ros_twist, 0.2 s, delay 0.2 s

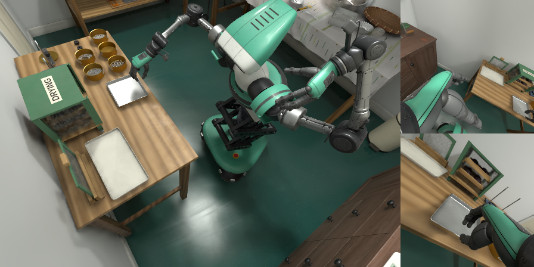R 599 -272 65, 21 3 -98, 97 13 21, 22, tips 15 29 125, 24 65 125, 7 66 125, -10 41 66, -21 39 59. L 244 286 432, 45 -63 -63, -65 -72 24, 96, tips 15 12 123, 21 -106 124, 4 -106 125, -13 -107 122, -28 -104 102. Base. Camera 699 576 891, -27 -43 -86, -91 41 8

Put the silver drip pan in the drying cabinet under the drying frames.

right_twist: {linear: {x: -0.006, y: -0.001, z: -0.081}, angular: {x: 0.00, y: 0.00, z: 0.00}}
right_gripper: {position: 0.021}
right_thumb: {thumb_x: 0.000, thumb_y: 0.000, thumb_z: 0.000}
right_index: {index_x: 0.000, index_y: 0.000, index_z: 0.000}
right_middle: {middle_x: 0.000, middle_y: 0.000, middle_z: 0.000}
right_ring: {ring_x: 0.000, ring_y: 0.000, ring_z: 0.000}
right_little: {little_x: 0.000, little_y: 0.000, little_z: 0.000}
left_twist: {linear: {x: 0.000, y: 0.000, z: 0.000}, angular: {x: 0.00, y: 0.00, z: 0.00}}
left_gripper: {position: 0.096}
left_thumb: {thumb_x: 0.000, thumb_y: 0.000, thumb_z: 0.000}
left_index: {index_x: 0.000, index_y: 0.000, index_z: 0.000}
left_middle: {middle_x: 0.000, middle_y: 0.000, middle_z: 0.000}
left_ring: {ring_x: 0.000, ring_y: 0.000, ring_z: 0.000}
left_little: {little_x: 0.000, little_y: 0.000, little_z: 0.000}
cmd_vel: {linear: {x: 0.000, y: 0.000}, angular: {z: 0.00}}
